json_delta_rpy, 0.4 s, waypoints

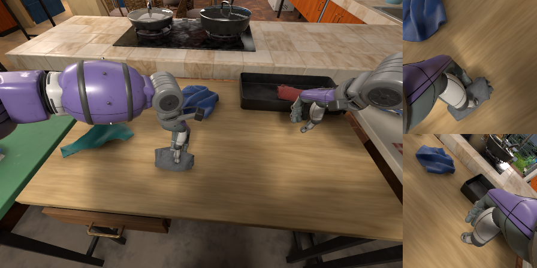R 517 -277 952, 0 0 -100, 98 20 0, 22, tips 15 28 124, 21 65 125, 4 65 125, -13 66 122. L 468 67 857, -51 12 -85, -83 19 53, 15, tips 15 -30 125, 21 -61 126, 4 -60 125, -13 -55 122. Base. Head 0 49. Camera 167 0 1305, 66 0 -75, 0 -100 0

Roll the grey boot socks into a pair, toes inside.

{"right": {"position": {"x": -0.1, "y": 0.2, "z": 0.2}, "grip": 0.24, "thumb": {"thumb_x": 0.2, "thumb_y": -0.3, "thumb_z": -0.1}, "index": {"index_x": 0.0, "index_y": 0.7, "index_z": 0.0}, "middle": {"middle_x": 0.0, "middle_y": 0.5, "middle_z": -0.5}, "ring": {"ring_x": 0.0, "ring_y": 0.1, "ring_z": 0.0}}, "left": {"position": {"x": 8.6, "y": 0.2, "z": 0.0}, "rotation": {"roll": 1.4, "pitch": 6.7, "yaw": 2.9}, "grip": 0.00, "thumb": {"thumb_x": -0.3, "thumb_y": -3.8, "thumb_z": -1.3}, "index": {"index_x": -0.1, "index_y": 1.8, "index_z": -0.8}, "middle": {"middle_x": 0.1, "middle_y": 1.1, "middle_z": -0.7}, "ring": {"ring_x": 0.1, "ring_y": 0.9, "ring_z": -0.4}}, "base": {"forward": 0.1, "left": -0.2, "turn_left": 0.0}, "head": {"pan": 0.1, "tilt": 0.0}}
